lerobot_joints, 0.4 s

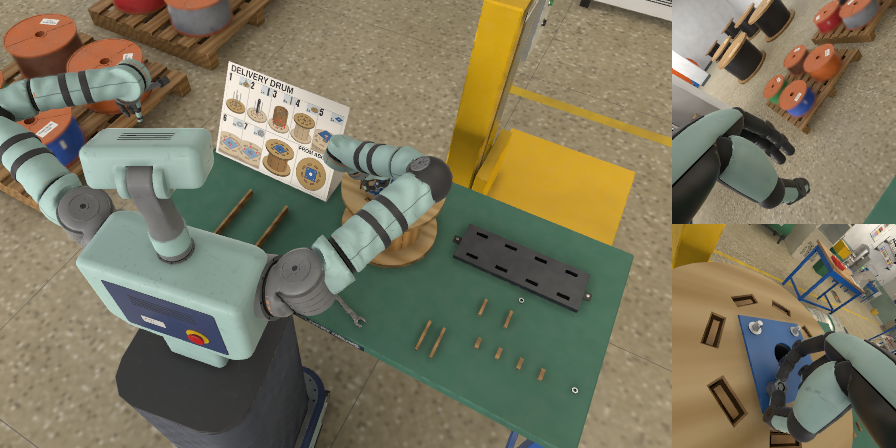R joints 99 59 -106 110 -144 104 -77, 477 -254 197, 1 1 -100, 47 -88 0, 2, tips 14 28 91, 20 48 91, 5 38 52. L joints 101 93 -86 125 123 -128 161, 397 376 349, 0 0 -100, -41 -91 0, 27, tips 13 -20 104, 18 -59 105, 3 -59 105. Torso joints 344. Base. Camera -380 -450 1289, 54 20 -82, 33 -95 -1
{"right_j1.pos": 98.8, "right_j2.pos": 58.6, "right_j3.pos": -106.2, "right_j4.pos": 109.9, "right_j5.pos": -143.6, "right_j6.pos": 104.2, "right_j7.pos": -76.7, "right_grip.pos": 3, "right_thumb_x.pos": 14.1, "right_thumb_y.pos": 27.7, "right_thumb_z.pos": 90.6, "right_index_x.pos": 19.7, "right_index_y.pos": 48.0, "right_index_z.pos": 91.2, "right_middle_x.pos": 5.2, "right_middle_y.pos": 37.6, "right_middle_z.pos": 52.3, "left_j1.pos": 100.8, "left_j2.pos": 93.1, "left_j3.pos": -85.6, "left_j4.pos": 125.4, "left_j5.pos": 122.7, "left_j6.pos": -128.4, "left_j7.pos": 161.0, "left_grip.pos": 33, "left_thumb_x.pos": 12.6, "left_thumb_y.pos": -20.0, "left_thumb_z.pos": 104.0, "left_index_x.pos": 17.8, "left_index_y.pos": -58.9, "left_index_z.pos": 105.1, "left_middle_x.pos": 3.3, "left_middle_y.pos": -59.3, "left_middle_z.pos": 105.1, "t1.pos": 344.4, "forward.pos": 0.0, "left.pos": 0.0, "turn_left.pos": 0.0}

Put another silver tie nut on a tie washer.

{"right_j1.pos": 96.6, "right_j2.pos": 47.4, "right_j3.pos": -103.4, "right_j4.pos": 85.6, "right_j5.pos": -128.1, "right_j6.pos": 126.8, "right_j7.pos": -57.8, "right_grip.pos": 0, "right_thumb_x.pos": 15.9, "right_thumb_y.pos": 35.8, "right_thumb_z.pos": 86.5, "right_index_x.pos": 17.2, "right_index_y.pos": 39.7, "right_index_z.pos": 86.2, "right_middle_x.pos": 5.2, "right_middle_y.pos": 37.6, "right_middle_z.pos": 52.1, "left_j1.pos": 100.9, "left_j2.pos": 93.2, "left_j3.pos": -85.5, "left_j4.pos": 125.6, "left_j5.pos": 122.7, "left_j6.pos": -128.4, "left_j7.pos": 161.0, "left_grip.pos": 33, "left_thumb_x.pos": 12.7, "left_thumb_y.pos": -19.9, "left_thumb_z.pos": 104.0, "left_index_x.pos": 17.8, "left_index_y.pos": -58.9, "left_index_z.pos": 105.1, "left_middle_x.pos": 3.4, "left_middle_y.pos": -58.8, "left_middle_z.pos": 105.1, "t1.pos": 344.4, "forward.pos": 0.1, "left.pos": 0.2, "turn_left.pos": 0.0}
